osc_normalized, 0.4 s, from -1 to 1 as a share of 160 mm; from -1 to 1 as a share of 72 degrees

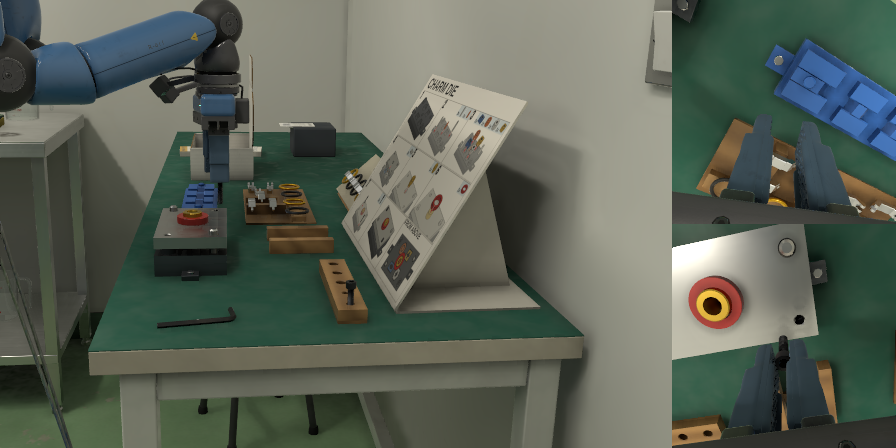R 459 12 119, 1 -1 -100, -1 100 -1, 11. L 448 178 97, 0 1 -100, -36 93 1, 21. Base. Camera 489 -1188 361, 12 96 -26, 99 -12 2

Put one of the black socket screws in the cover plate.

[-0.052, 0.088, -0.042, 0.000, 0.000, 0.000, 1.00, 0.000, 0.000, 0.000, 0.000, 0.000, 0.000, 0.56, 0.000, 0.000, 0.000]
